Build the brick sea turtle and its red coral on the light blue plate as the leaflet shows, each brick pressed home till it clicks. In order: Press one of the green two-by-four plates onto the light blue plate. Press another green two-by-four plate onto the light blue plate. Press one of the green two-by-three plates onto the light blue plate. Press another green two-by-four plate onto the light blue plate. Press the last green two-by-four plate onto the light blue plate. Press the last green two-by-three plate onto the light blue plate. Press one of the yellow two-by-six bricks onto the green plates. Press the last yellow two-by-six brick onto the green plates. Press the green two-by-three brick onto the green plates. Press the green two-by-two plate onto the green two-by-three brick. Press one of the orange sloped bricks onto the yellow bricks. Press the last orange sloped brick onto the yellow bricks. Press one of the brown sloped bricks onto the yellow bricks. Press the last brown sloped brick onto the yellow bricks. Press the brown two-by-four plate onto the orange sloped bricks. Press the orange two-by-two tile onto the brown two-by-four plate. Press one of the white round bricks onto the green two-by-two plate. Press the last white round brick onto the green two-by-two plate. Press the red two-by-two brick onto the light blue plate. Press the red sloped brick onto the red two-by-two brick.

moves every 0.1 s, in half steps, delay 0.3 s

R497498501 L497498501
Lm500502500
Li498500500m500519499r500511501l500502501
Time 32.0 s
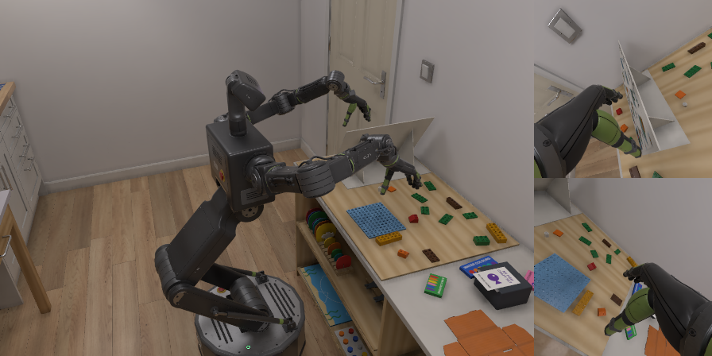C532 R599711568499600500593501537096t515488623i521606624m504606625r487607622l472604602e522660506 L588705689500600500407501463096t515512623i521394624m504394625r487393622l472396602e510693721

Li496500500m500544485r500542494l502524507
Li495500500m501556462r502564467l506554496
Lm502542456r503552448l507562468
Li498500500m502519468r502525456l504539454
Ll502512462
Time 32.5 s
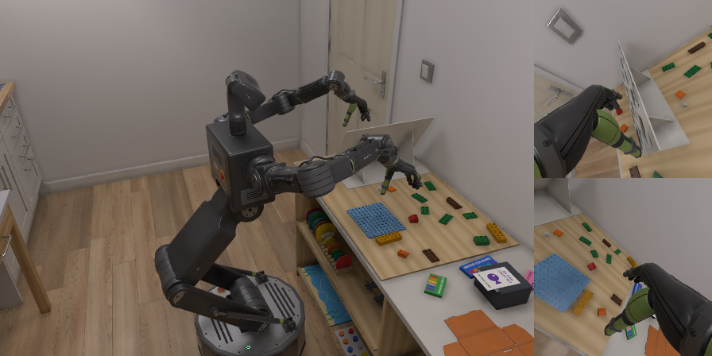C532 R599711568499600500593501537096t515488623i521606624m504606625r487607622l472604602e522660506 L588705689500600500407500463081t515512623i518394624m504438610r488436614l474422609e510693721

Lm501501493
Lt500499500i499501500m500500495r500499495l501500494
L498494512t500489501i499511501l500500498
L499486527t500486501
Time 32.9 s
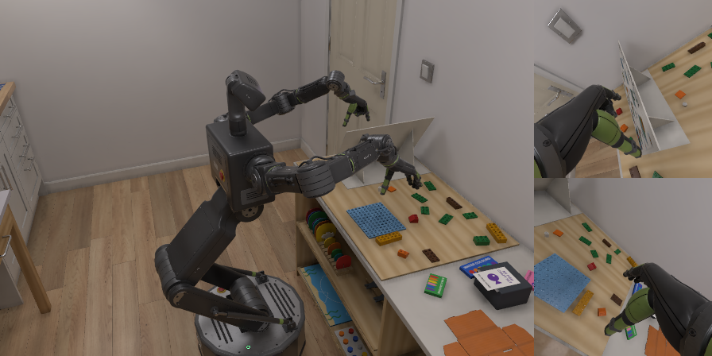C532 R599711568499600500593501537096t515488623i521606624m504606625r487607622l472604602e522660506 L588705689500600500407501463072t515512623i516395624m506457578r490461571l479461562e510693721

L502484543t500486499i500515496
L503490554t500489493i500513489
L503496558t500487485i501514483
L505498559t500489485i501511487
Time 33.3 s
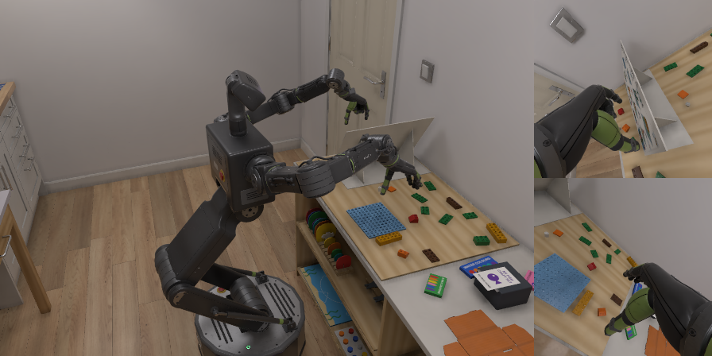C532 R599711568499600500593501537096t515488623i521606624m504606625r487607622l472604602e522660506 L588703694500600500407500463052t515499624i515408624m506456574r490460567l478461560e509692722

L506498557t501489489i501503493
L503498558t501495495i501503498
L503498558t500496497r500500499
L503498558t500495498i500505499m500500499r500500498l501500499
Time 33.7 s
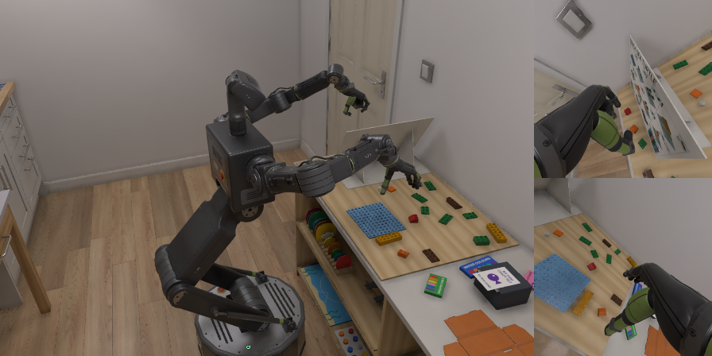C532 R599711568499600500593501537096t515488623i521606624m504606625r487607622l472604602e522660506 L590703706500600500407500463029t516484609i516423608m506456574r490460567l478461560e506692725

L503498558t500499500i500501500m500501500r500500499l501500500
L503498558t500496500i500505499m500500499r500500499l500500499
L505498559t500502500i500500501m500500501r500500501l500500501
L505498559
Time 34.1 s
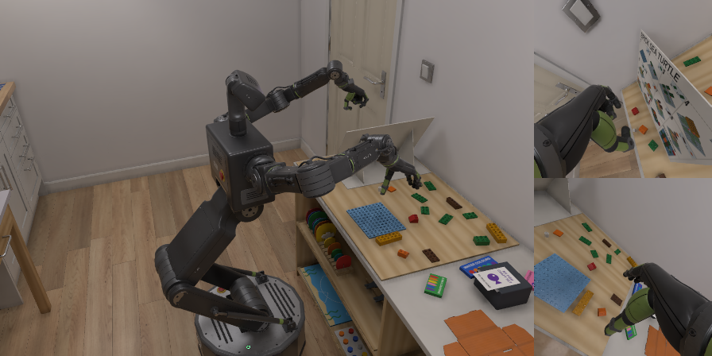C532 R599711568499600500593501537096t515488623i521606624m504606625r487607622l472604602e522660505 L591703719500600500407500463022t516479606i517426607m506457574r490460565l479461559e504692727

L503506547t500502500
L502516532500498500500i500499500
L500518519
hold
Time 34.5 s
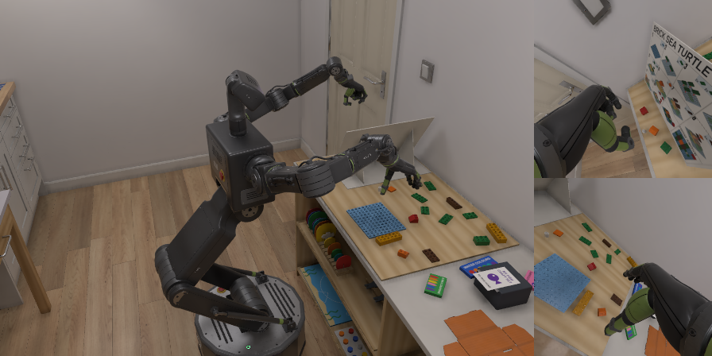C532 R599711568499600500593501537096t515488623i521606624m504606625r487607622l472604602e522660505 L593703730500600500407500463023t516480606i517427608m506457575r490460566l479461560e503691728

hold
hold
hold
hold
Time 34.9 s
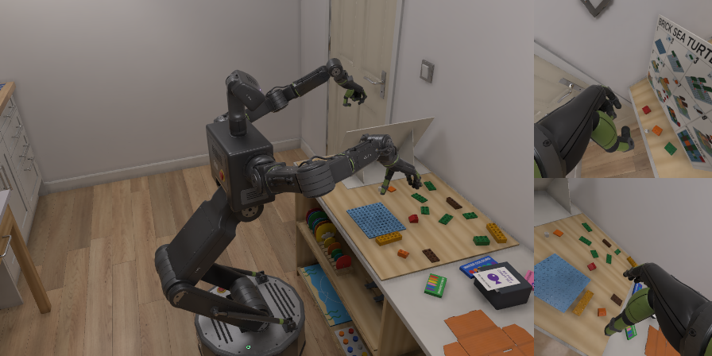C532 R599711568499600500593501537096t515488623i521606624m504606625r487607622l472604602e522660505 L593706733500600500407500462023t516480606i517426608m506457575r490460566l479461560e503692728

L496496501
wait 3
L496470501
L496442501
L497436501e510454484
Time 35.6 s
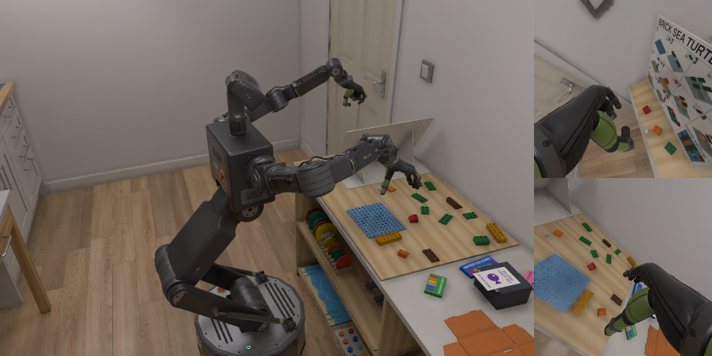C532 R599711568499600500593501537096t515488623i521606624m504606625r487607622l472604602e522660505 L593705733500600500407500462023t516480606i517426608m506457575r490460566l479461560e503692728

L498450499
L497470501
L497488501
hold
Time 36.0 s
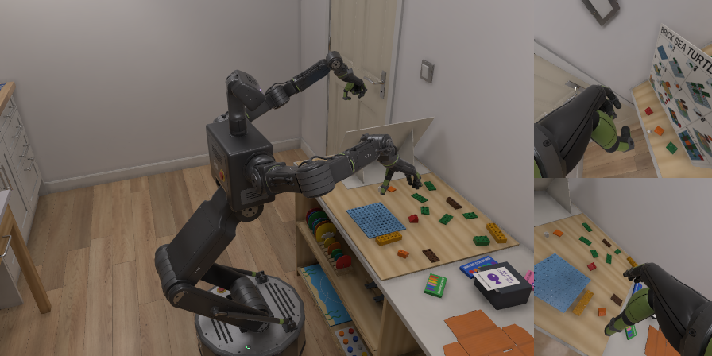C532 R599711568499600500593501537096t515488623i521606624m504606625r487607622l472604602e522660505 L593695733500600500407500462023t516480606i517426608m506457575r490460566l479461560e505684726

hold
B501498498
B502491493
B504481486
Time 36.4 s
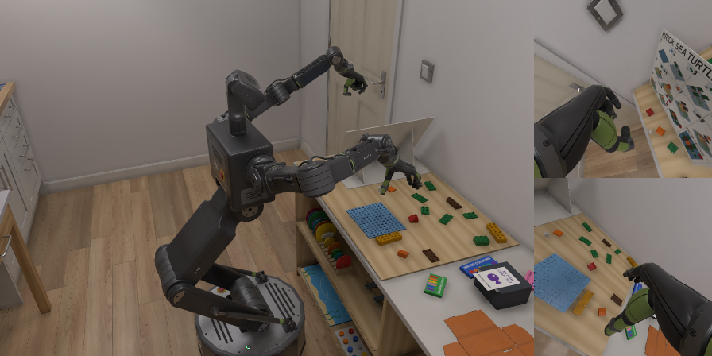C532 R599711568499600500593501537096t515488623i521606624m504606625r487607622l472604602e522660505 L593693733500600500407500462023t516480606i517426608m506457575r490460566l479461560e505683725

B506470479
B508461473
B510453467
L499496496500500500500 B511447462
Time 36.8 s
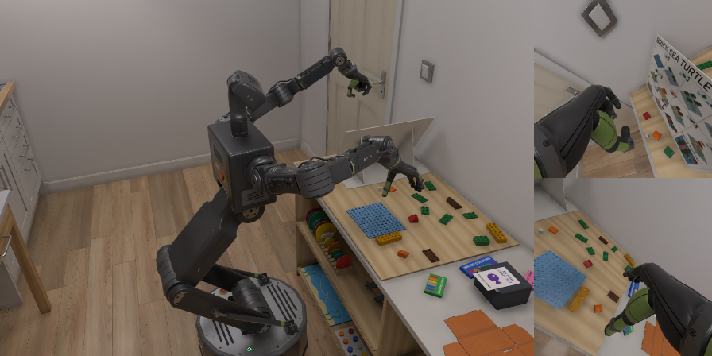C532 R601711558499600500594501534096t515488623i521606624m504606625r487607622l472604602e522660497 L601693723500600500406500466023t516480606i517426608m506457575r490460566l479461560e513683717

B511443459
L496498501 B511441458
B512439457
B512440457
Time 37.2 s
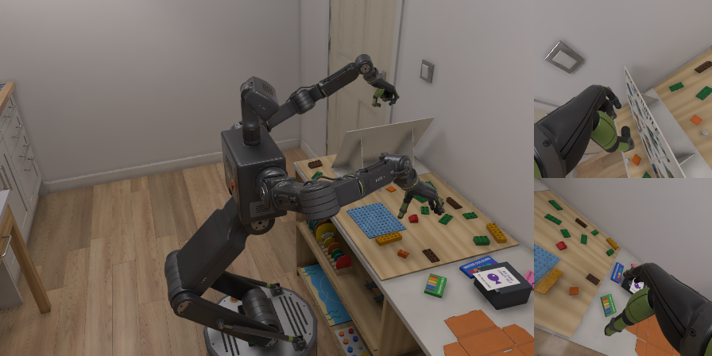C532 R606712523499600500597501523096t515488623i521606624m504606625r487607622l472604602e521660472 L625693687500600500403500476023t516480606i517426608m506457575r490460566l479461560e536683692

B511442458
B510447462
B510453466
B508461472
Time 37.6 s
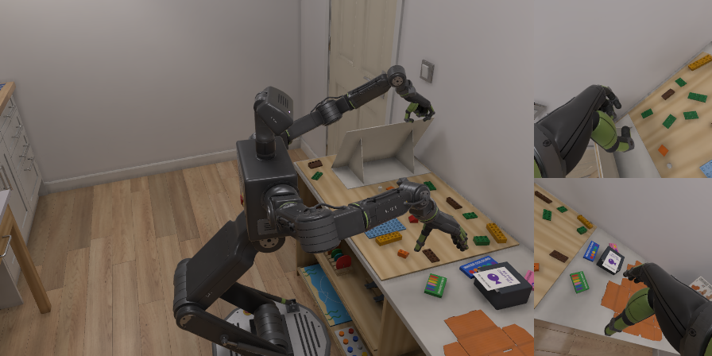C532 R607712482499600501599501511096t515488623i521606624m504606625r487607622l472604602e516660443 L646693642500600500401500489023t516480606i517426608m506457575r490460566l479461560e559684659

B506470478
B505479485
B503490492
hold
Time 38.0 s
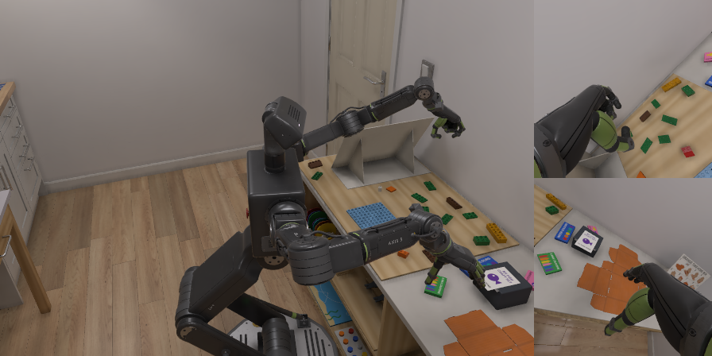C532 R604712455499600501600501502096t515488623i521606624m504606625r487607622l472604602e510660424 L657693611500600500400500498023t516480606i517426608m506457575r490460566l479461560e571684636

hold
hold
hold
hold
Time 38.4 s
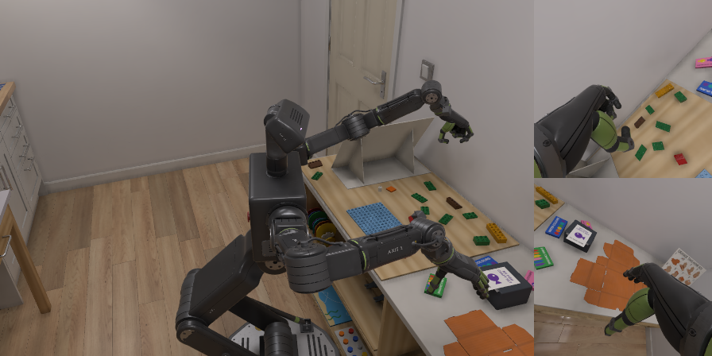C532 R604711452499600501600501501096t515488623i521606624m504606625r487607622l472604602e509659421 L658693607500600500400500499023t516480606i517426608m506457575r490460566l479461560e573684632

hold
hold
hold
hold
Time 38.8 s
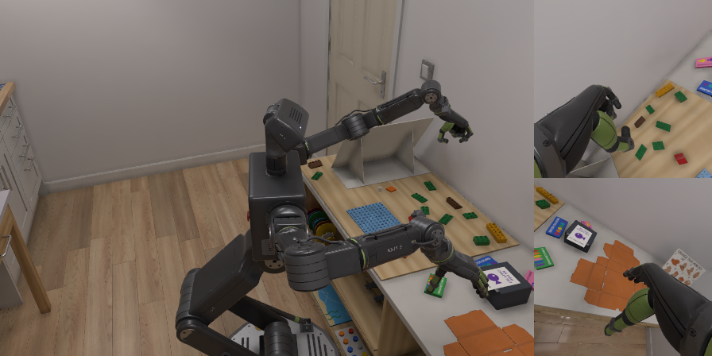C532 R604712451499600501600501501096t515488623i521606624m504606625r487607622l472604602e509660421 L659693606500600500400500499023t516480606i517426608m506457575r490460566l479461560e574684632

L500506506500498500500
L507534522501488498500
L517584550501476498500e491540533
L521638581501464498500e477560554
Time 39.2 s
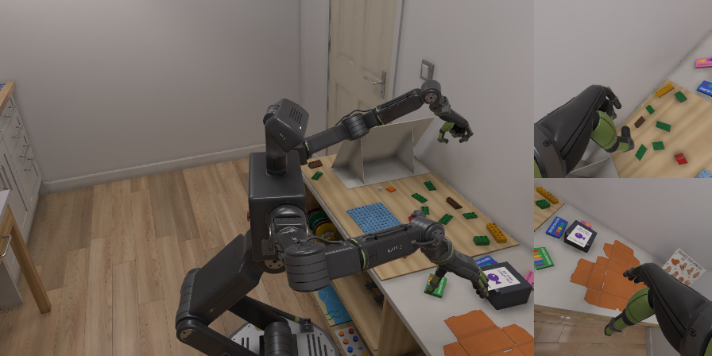C532 R604711451499600501600501501096t515488623i521606624m504606625r487607622l472604602e509660421 L659693607500600500400500499023t516480606i517426608m506457575r490460566l479461560e574684632

L511682603501458496500e464574568
L488712608501458496500e456582574
R497496501 L462718599501464498500e444580571
L440702583497472501500e440564564
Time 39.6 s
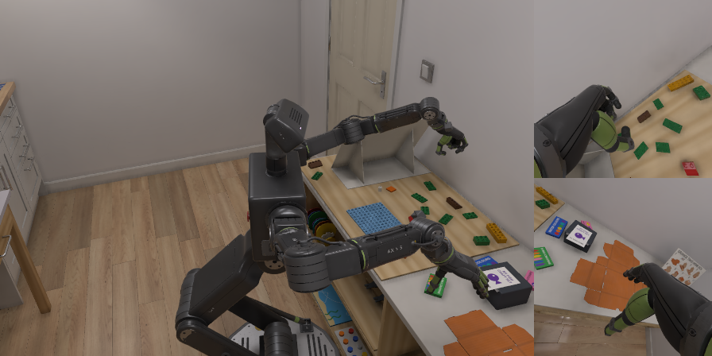C532 R604712451499600501600501501096t515488623i521606624m504606625r487607622l472604602e509660421 L663721622501600501403502475023t516480606i517426608m506457575r490460566l479461560e569696642

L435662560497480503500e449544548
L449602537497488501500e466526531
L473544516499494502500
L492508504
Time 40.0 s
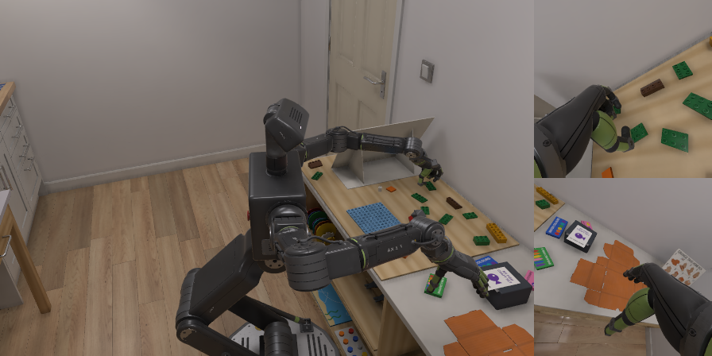C532 R604711451499600501600501501096t515488623i521606624m504606625r487607622l472604602e509660421 L652763640500600501411501455023t516480606i517426608m506457575r490460566l479461560e558709656

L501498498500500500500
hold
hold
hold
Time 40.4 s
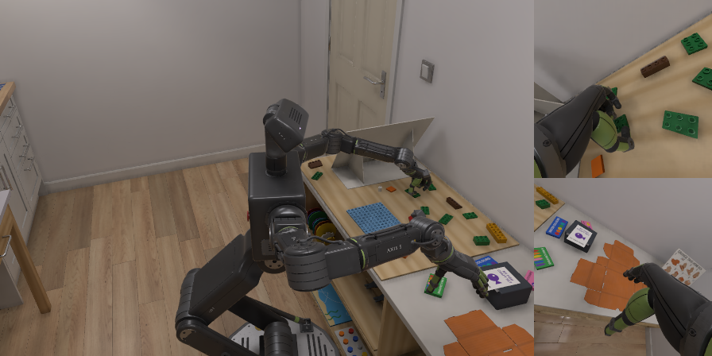C532 R604711451499600501600501501096t515488623i521606624m504606625r487607622l472604602e509660421 L649770642500600500412500452023t516480606i517426608m506457575r490460566l479461560e556711657

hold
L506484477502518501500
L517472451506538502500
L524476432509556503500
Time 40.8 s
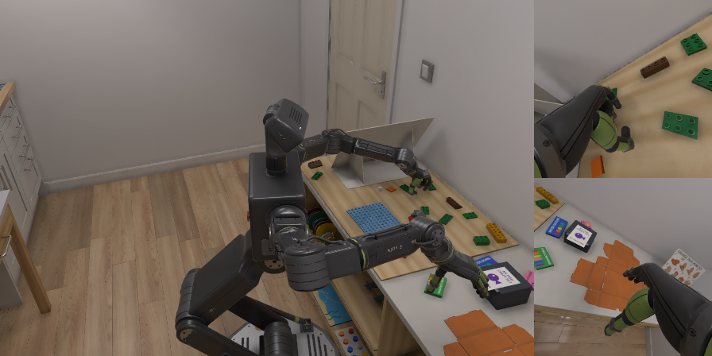C532 R604711451499600501600501501096t515488623i521606624m504606625r487607622l472604602e509660421 L649769642500600500412500453023t516480606i517426608m506457575r490460566l479461560e556711657

L525488426510568501500
L524496426510574501500
L522498431511574499500
L522498431512574496500e525496471
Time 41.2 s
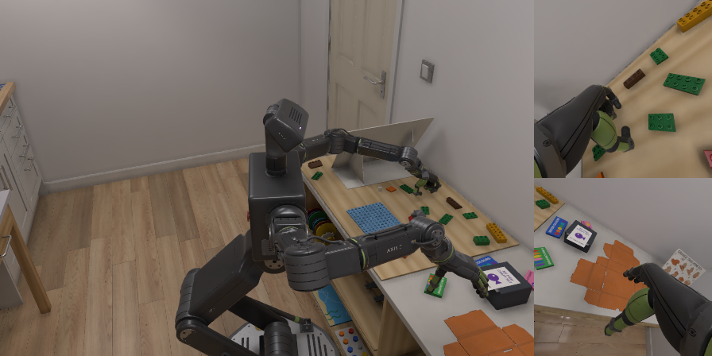C532 R604711451499600501600501501096t515488623i521606624m504606625r487607622l472604602e509660421 L654766629499600506401500489023t516480606i517426608m506457575r490460566l479461560e559710654

L521498433512574496500
L521498433510568495500
L520504435506560494500
L514514454505544493500
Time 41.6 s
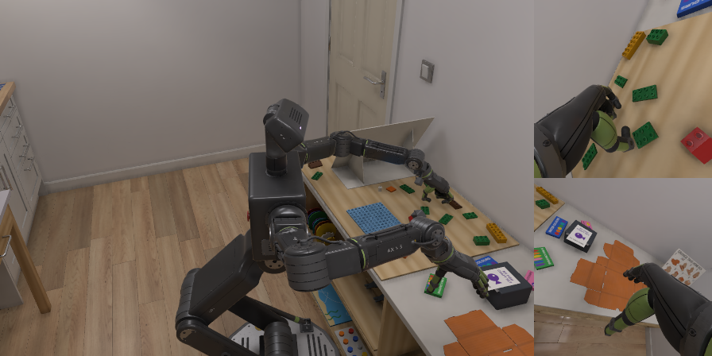C532 R604711451499600501600501501096t515488623i521606624m504606625r487607622l472604602e509660421 L659766614506599514409500542023t516480606i517426608m506457575r490460566l479461560e565710647

L506520477503526497500
L500516494503510499500
hold
hold
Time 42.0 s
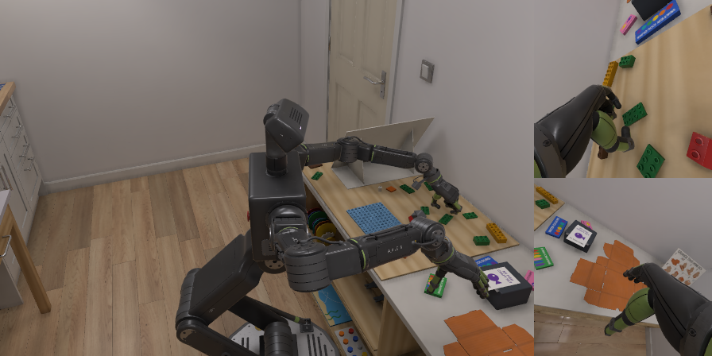C532 R604711451499600501600501501096t515488623i521606624m504606625r487607622l472604602e509660421 L663769604514598515428500569023t516480606i517426608m506457575r490460566l479461560e569713639

hold
L501510496500502500500
L505524493500504500500
L505530493500504500500
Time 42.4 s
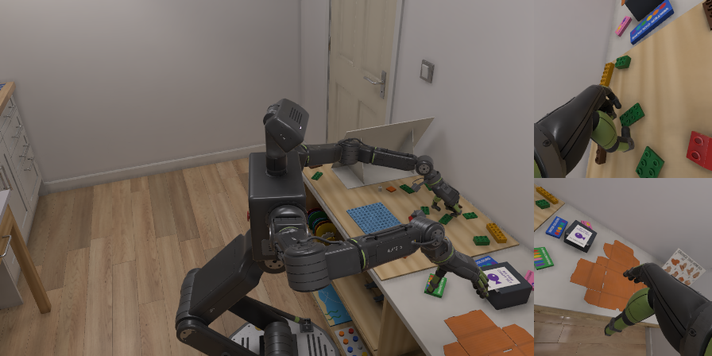C532 R604711451499600501600501501096t515488623i521606624m504606625r487607622l472604602e509660421 L663769603515598515429500570023t516480606i517426608m506457575r490460566l479461560e569714639

L503528497500504500500
L501520498
L498514499
L497506501
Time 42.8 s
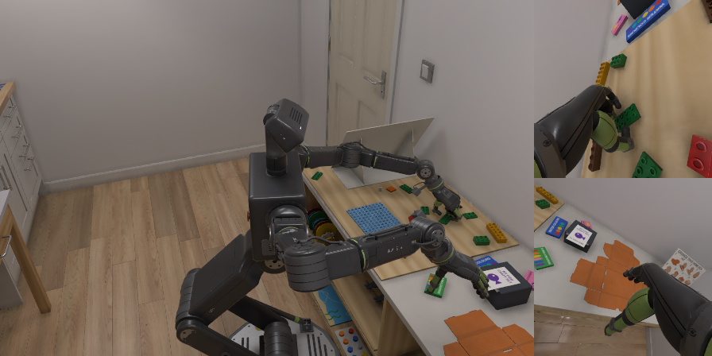C532 R604711451499600501600501501096t515488623i521606624m504606625r487607622l472604602e509660421 L664775602515598515431500572023t516480606i517426608m506457575r490460566l479461560e570717635

hold
L497504503500500500500
Li500499501
hold
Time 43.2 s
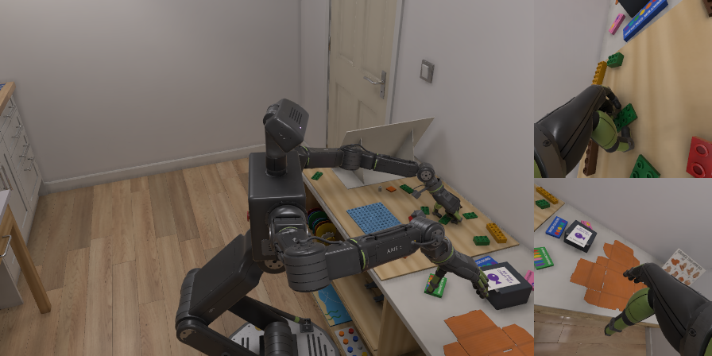C532 R604711451499600501600501501096t515488623i521606624m504606625r487607622l472604602e509660421 L664777602515598514431500572023t516480606i517427607m506457575r490460566l479461560e571718634

Lt500499500i500501501
L497502503t501496500i501504501
Lt501495500
L497502503i501505500
Lt500497500i500504500
Li500504500
Lt500502500i500501500l500500499
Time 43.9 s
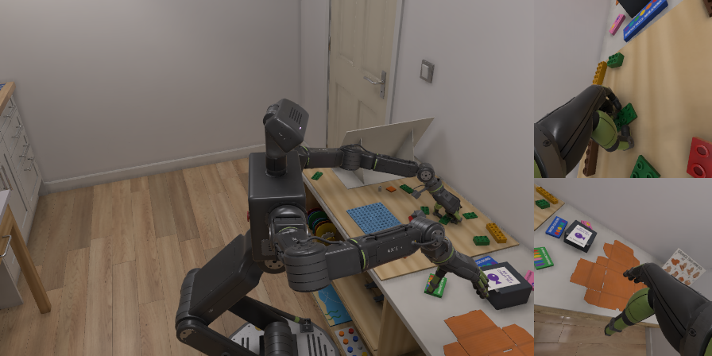C532 R604711451499600501600501501096t515488623i521606624m504606625r487607622l472604602e509660421 L664777601515598514431501572018t517476606i517430607m506457575r490460566l479461560e571718634

Lt500500499i500502499m500500498r500500498l500500498
Lt500497499i500504499m500500497r500500497l501500497
L497500503t500495499m500500497
Lt501494499i501505500m500500497r500500497l501499497
Li501506499m500500497r500500497
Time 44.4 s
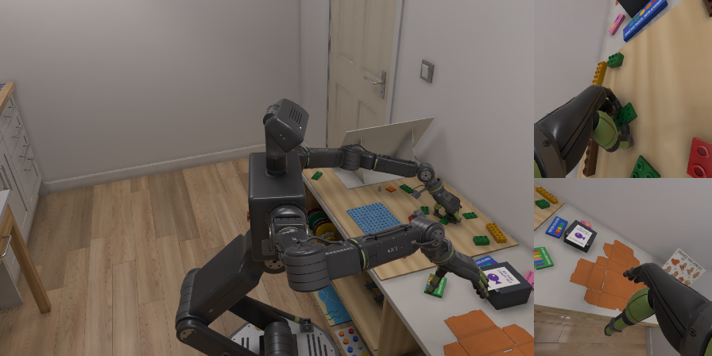C532 R604711451499600501600501501096t515488623i521606624m504606625r487607622l472604602e509660421 L664777602515598514431500572017t517476606i517432606m506457574r490460565l478461559e571718634

Lt501494498m500500497l501500498
Lm500500497r500500497l500500498
Lm500500497l500500498
L495476502500498500500m500500497r500499497l500500498
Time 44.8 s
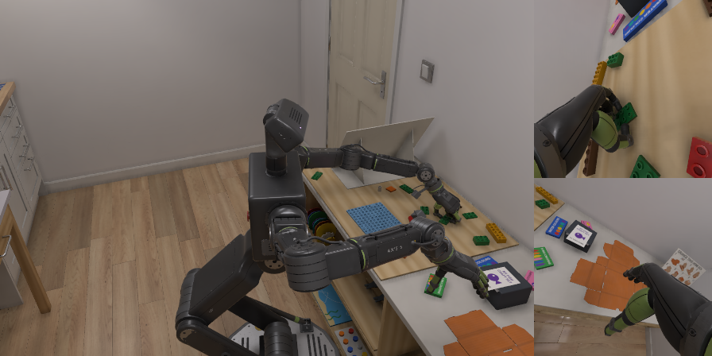C532 R604711451499600501600501501096t515488623i521606624m504606625r487607622l472604602e509660421 L664777602515598514431500572016t517475606i517433607m506456570r490460562l479460555e570718634

L489442501m500500497r500499497l500499498
L466428499500488500500t500496498i501505498m500500497l500499498
L438442496500476500500t499498499i500503499m500499498r500499498
L419458495499466502500t500497499i501504499m500499500r500499500l500499500
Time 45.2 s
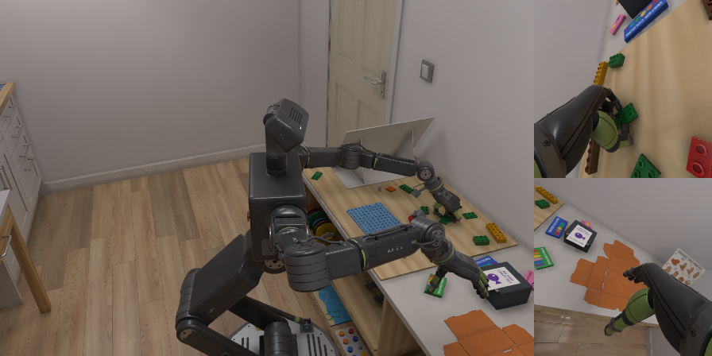C532 R604712451499600501600501501096t515488623i521606624m504606625r487607622l472604602e509660421 L663771602515598514430500572015t517474606i517432608m506456566r490459558l479460553e570715637

L403472492499456502500e454496560
L388488489499446502500t500496499i501506498
L375496488499438502500t500495498m500500499r499499499
L370498489499434502500t500494498i500507497l500500499
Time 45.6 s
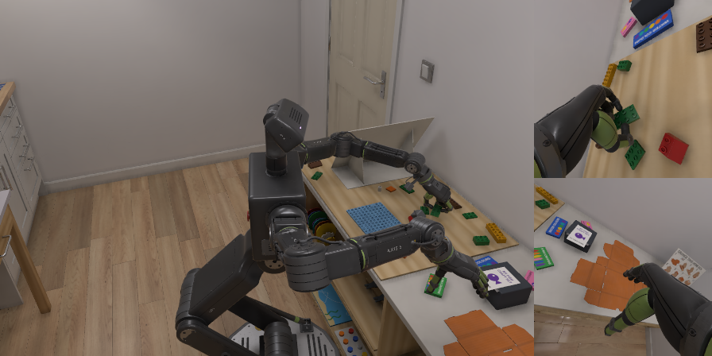C532 R604711451499600501600501501096t515488623i521606624m504606625r487607622l472604602e509660421 L647762601511598518415500553016t517474606i518432608m506455564r490458557l478459552e561711652

L370498489499434504500
L373500488499436504500r500499499e498510499
L381512489499444504500e505510491
L395526491501454503500e506520487
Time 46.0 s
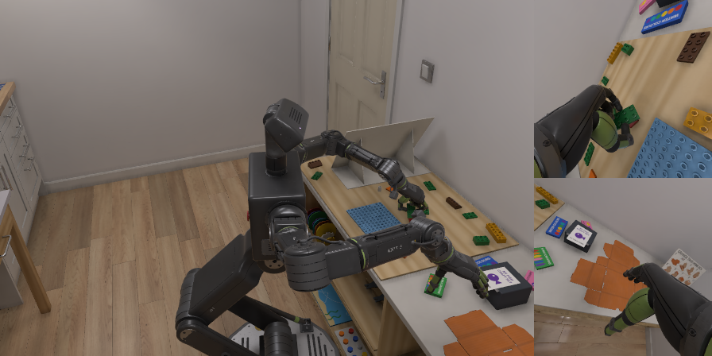C532 R604711451499600501600501501096t515488623i521606624m504606625r487607622l472604602e509660421 L620761599502598520400500510016t517475607i517433608m506455563r489457557l478458551e554713658

L428538494501468504500
L465540498501484503500
L487528500501494503500t500495498i501506498m500499499
L496512499t500497499i501504499
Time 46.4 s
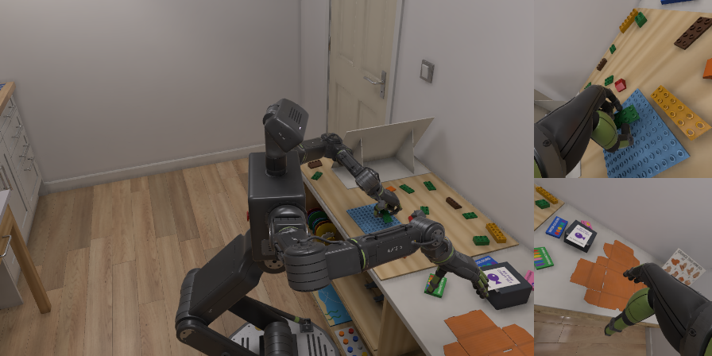C532 R604711451499600501600501501096t515488623i521606624m504606625r487607622l472604602e509660421 L599766597495598518403499476016t517475607i517433608m506455563r490457556l478458551e554717657

L498502499t500498499i501503499m500500501r500501501l501500501
Lm500501503r500501502l501501502
L497498501
Lm500501502r500501502
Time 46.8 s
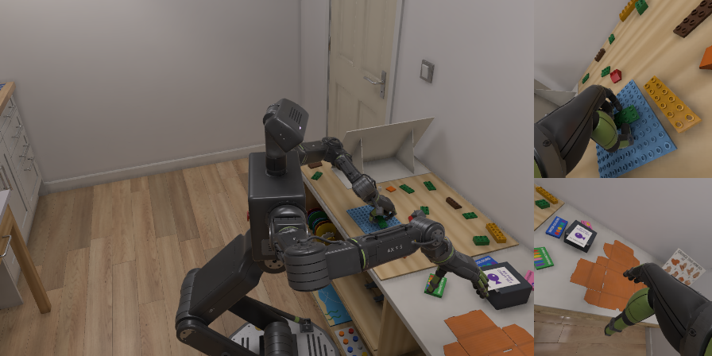C532 R604711451499600501600501501096t515488623i521606624m504606625r487607622l472604602e509660421 L598770597494598518404499473016t517475607i518433608m506455563r490457556l478458551e554719656

hold
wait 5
L499502502482500496500
L501506503467498491500
L501508504460498486500m500500501l500500501
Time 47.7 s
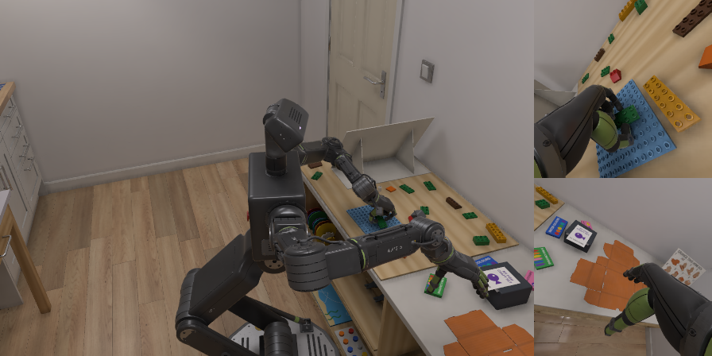C532 R604711451499600501600501501096t515488623i521606624m504606625r487607622l472604602e509660421 L597770597493598518404498473015t517475607i518433608m506456566r490459559l479460553e554719656

L499506502460498486500
L499506502463500489500i500504498
L499506502474500491500
L499508502485500495500
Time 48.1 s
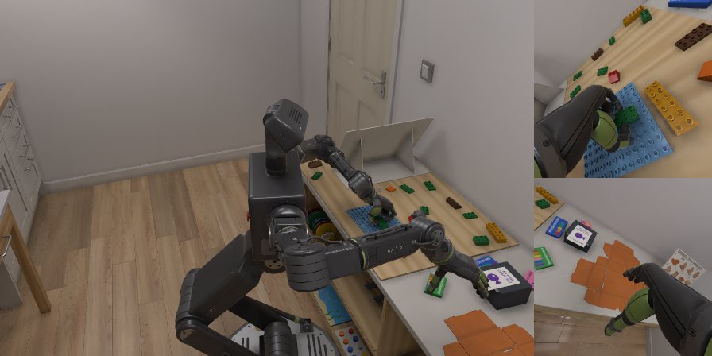C532 R604711451499600501600501501096t515488623i521606624m504606625r487607622l472604602e509660421 L598772596501600492404499473015t517475607i518433608m506456567r490459559l478460554e543720664

L500506500i500503499
Lt499498499
hold
hold
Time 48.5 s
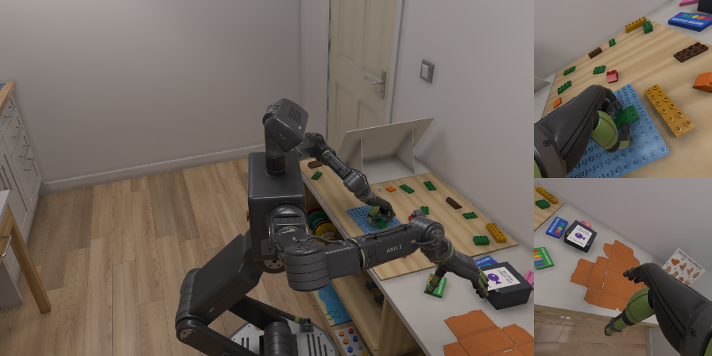C532 R604711451499600501600501501096t515488623i521606624m504606625r487607622l472604602e509660421 L598773596505598479404499473015t517475607i517433608m506456567r490459559l478460554e537719668

hold
hold
L499502502
hold
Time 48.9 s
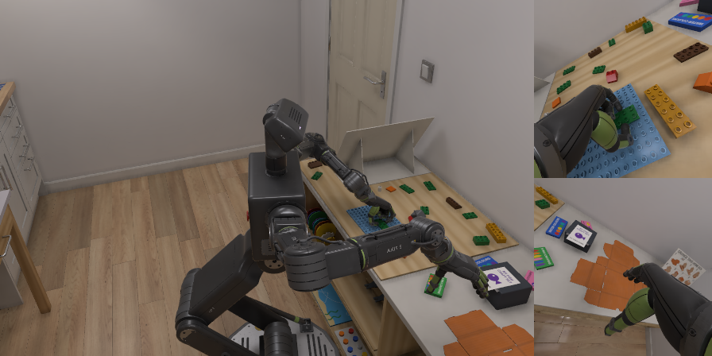C532 R604711451499600501600501501096t515488623i521606624m504606625r487607622l472604602e509660421 L599773595505598479404499473015t517475607i517433608m506456567r490459559l478460554e537719668

hold
Lt500497498i501504498m500500499
Lt500496498i501505498m500499498r500499499l501499499
Lr500499498l500499498
Lt500495498i501506498m500499498
Lt500494498i501507498m500500498r500499498
Ll500500499
hold
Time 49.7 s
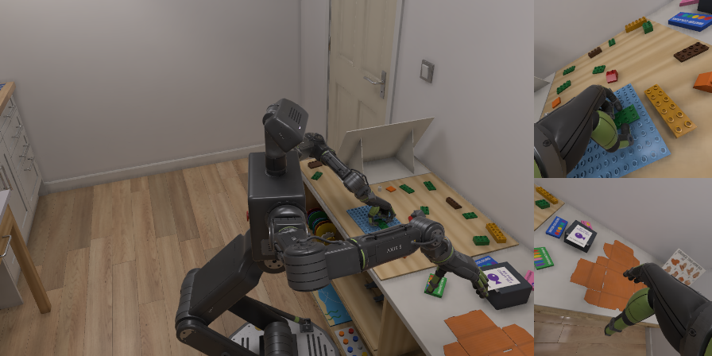C532 R604711451499600501600501501096t515488623i521606624m504606625r487607622l472604602e509660421 L599773596505598479404499473016t517475607i517433607m506455564r490458557l478459552e537720668

Lr500500499
L498502499
L499502497
hold
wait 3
